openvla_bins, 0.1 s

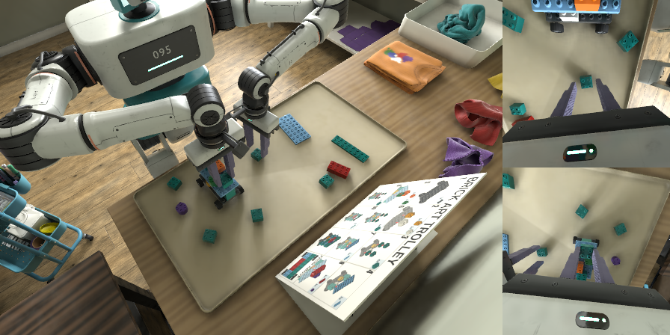R -71 25 730, 5 54 84, -78 55 -30, 30. L 19 -62 883, 5 54 84, -75 -54 39, 48. Base. Camera 761, -5 -54 -84

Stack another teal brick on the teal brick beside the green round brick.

128 130 132 128 128 128 0 128 131 132 128 128 129 96 128 128 128
